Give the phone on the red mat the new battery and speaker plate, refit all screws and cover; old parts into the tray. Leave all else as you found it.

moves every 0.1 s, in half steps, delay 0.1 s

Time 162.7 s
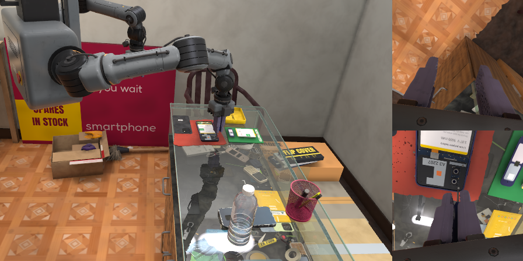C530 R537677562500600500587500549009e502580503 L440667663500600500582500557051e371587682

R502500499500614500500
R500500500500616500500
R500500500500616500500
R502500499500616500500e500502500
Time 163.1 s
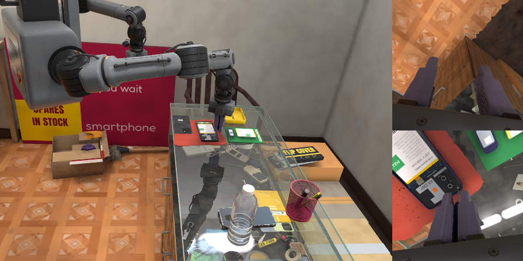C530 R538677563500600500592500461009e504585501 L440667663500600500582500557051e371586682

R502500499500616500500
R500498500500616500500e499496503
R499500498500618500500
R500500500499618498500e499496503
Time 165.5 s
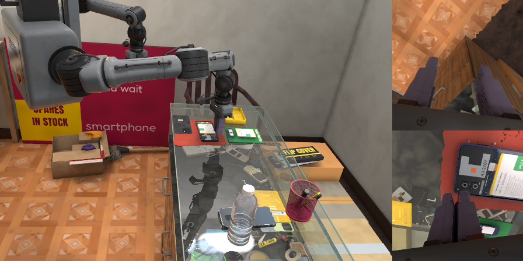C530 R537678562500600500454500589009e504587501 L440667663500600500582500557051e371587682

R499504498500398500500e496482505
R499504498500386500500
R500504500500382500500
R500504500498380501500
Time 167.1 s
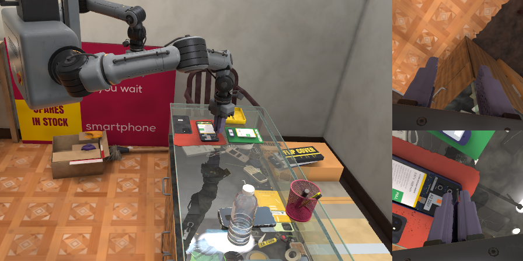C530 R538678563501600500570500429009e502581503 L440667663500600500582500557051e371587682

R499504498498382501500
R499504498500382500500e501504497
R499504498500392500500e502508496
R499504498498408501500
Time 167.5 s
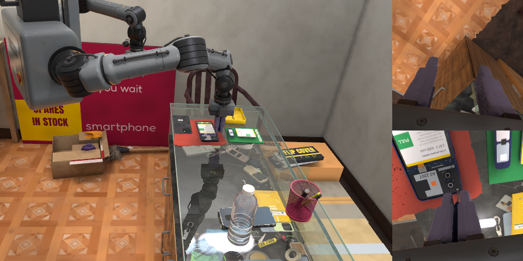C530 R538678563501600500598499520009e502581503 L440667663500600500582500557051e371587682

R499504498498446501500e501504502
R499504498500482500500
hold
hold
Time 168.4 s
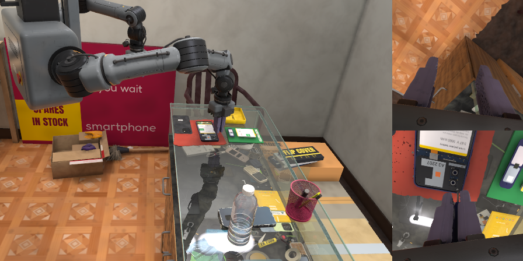C530 R538678563500600500586500551009e502581503 L440667663500600500582500557051e371587682

R499492498500506500500
R500492500500548500500
R502496499500594500500
R502500499500614500500
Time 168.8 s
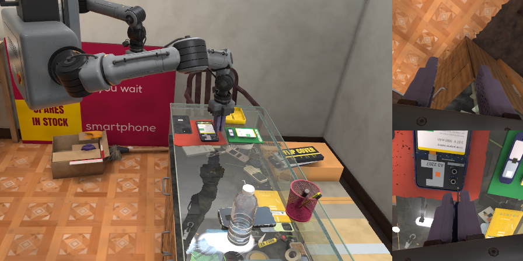C530 R537676563500600500593500536009e503582502 L440667663500600500582500557051e371587682

R500500500500616500500
R500500500500616500500e503514498
R502500499500618500500e500500500
R502500499500618500500
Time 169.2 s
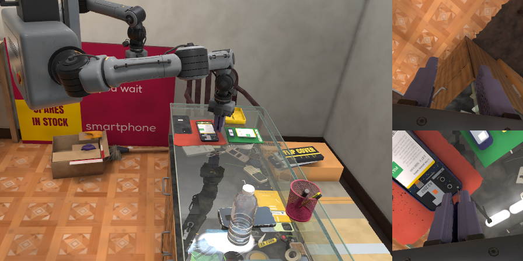C530 R538676562500600500587500451009e504586501 L440667663500600500582500557051e371587682

R500500500500616500500e500500500
R500500500500616500500e499496498
R500498500500616500500e498492501
R499500498500618500500
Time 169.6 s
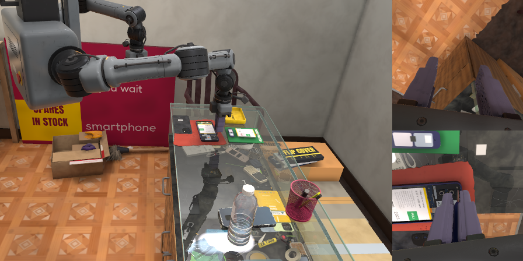C530 R538676562500600500527500404009e504586501 L440667663500600500582500557051e371587682

R500500500499618498500e500500500
R499502498500616500500e500498504
R498498501500616500500e499496503
R500500500500618500500e500502500
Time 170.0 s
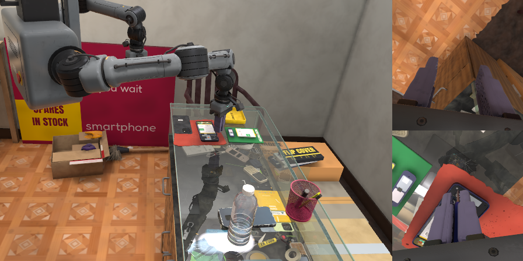C530 R538676562500600500433500426009e504586501 L440667663500600500582500557051e371586682

R500500500500616500500e500500500
R499500498500616500500e500500496
R500500500500618500500e499496498
R500502500500618500500e500502500
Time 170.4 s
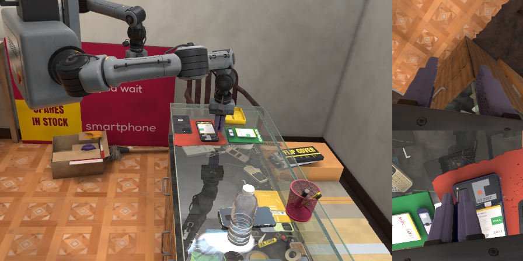C530 R538676562500600500400500506009e504586501 L440667663500600500582500557051e371587682

R499502503500618500500e499498498
R498502501500616500500
R498502501500608500500
R500504500500568500500e502510495
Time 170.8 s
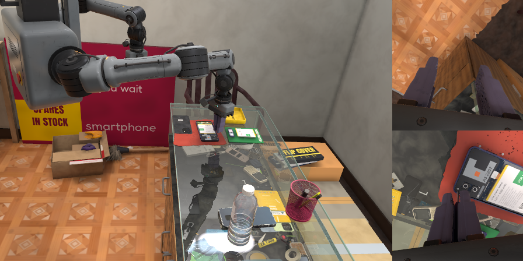C530 R537677562500600500443500582009e504587501 L440667663500600500582500557051e371587682

R500504500500524500500
R500504500
R500506500500496500500
R500504500500476500500
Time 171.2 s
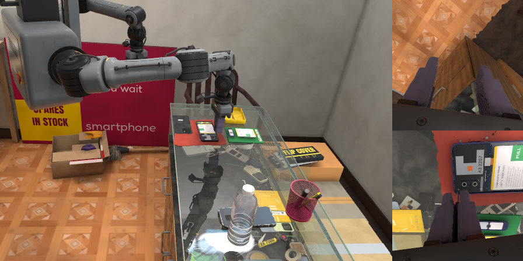C530 R537678562500600500471500596009e504588500 L440667663500600500582500557051e371587682

R500504500500454500500
R500504500500432500500
R502504499500414500500e497484502
R502504499500398500500
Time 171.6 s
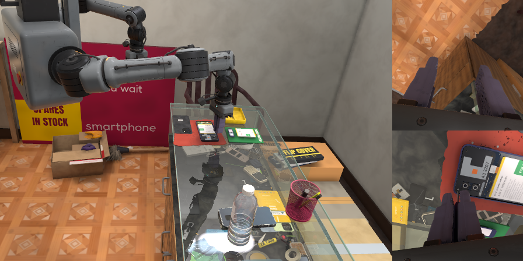C530 R537678562500600500448500586009e504587501 L440667663500600500582500557051e371587682

R499504498500386500500
R499504498500382500500
R499504498500382500500
R499504498500382500500
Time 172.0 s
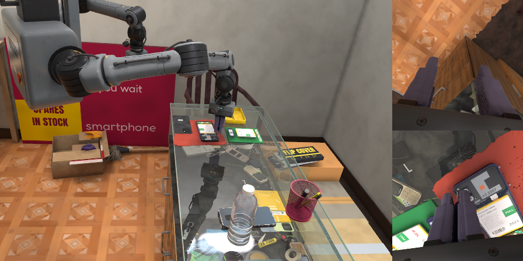C530 R538678562500600500401500512009e503583502 L440667663500600500582500557051e371587682

R499504498499380498500
R499504498499380498500e498494505
R500504500498382501500e501504502
R499504498498382501500e503508501
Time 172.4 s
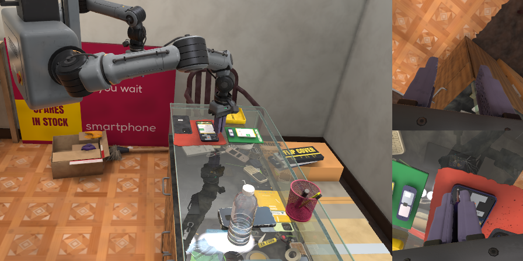C530 R538678562501600500429501430009e502580503 L440667663500600500582500557051e371587682

R497504499500380500500
R497504499500380500500e500502500
R499504498498382501500
R499504498498382501500e501504502
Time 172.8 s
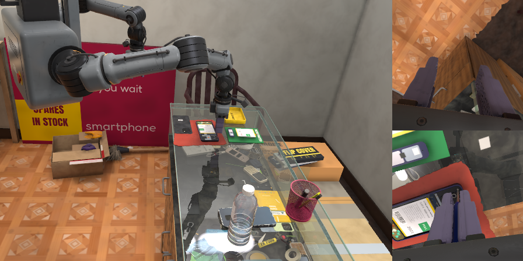C530 R538678563501600500511500401009e502581503 L440667663500600500582500557051e371587682

R499504498500382500500e503508498
R497504499500382500500
R497504499498382501500e500502500
R499504498498382501500
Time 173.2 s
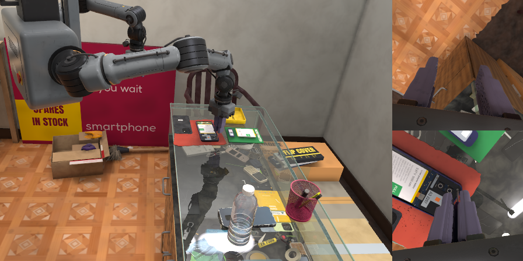C530 R538678563500600500578500437009e502580503 L440667663500600500582500557051e371586682

R498504497498382501500e500502500
R498504497500382500500e502506496
R498504497500384500500
R499504498498394501500e500502500
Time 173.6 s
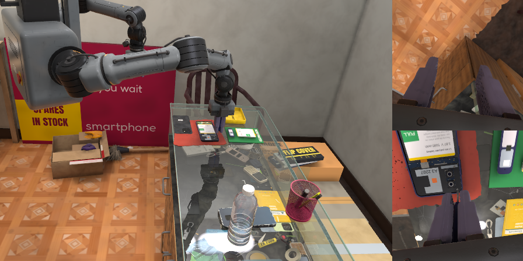C530 R538678563500600500594500533009e502581503 L440667663500600500582500557051e371587682

R499504498498410501500
R499504498500446500500
R499504498500482500500
hold
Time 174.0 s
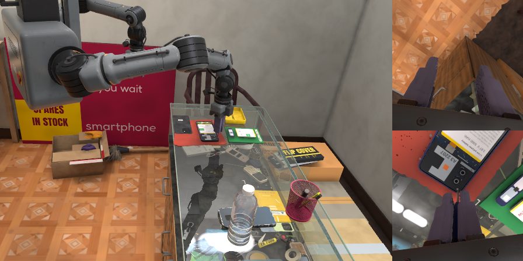C530 R538678563500600500556500583009e502580503 L440667663500600500582500557051e371587682

hold
hold
hold
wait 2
R499498498
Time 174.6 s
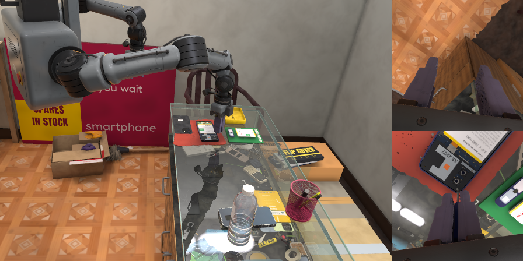C530 R538678563500600500555500583009e502580503 L440667663500600500582500557051e371587682

R499492498
R500488500
R500488500
R500492500
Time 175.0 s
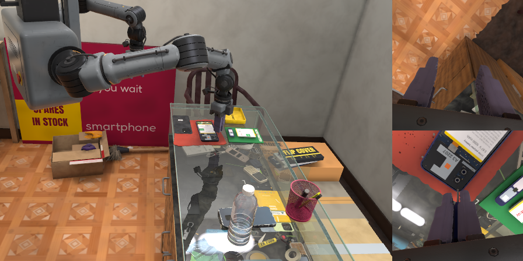C530 R538676562500600500555500583009e502579503 L440667663500600500582500557051e371587682

R496496500
R480498502
R462500506
R448502509
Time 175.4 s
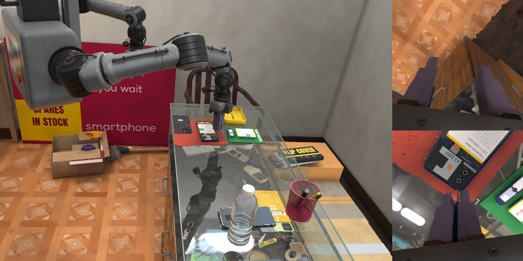C530 R536675563500600500555500583009e502579502 L440667663500600500582500557051e371587682

R439502509
R440502508
R449502508
R469508506
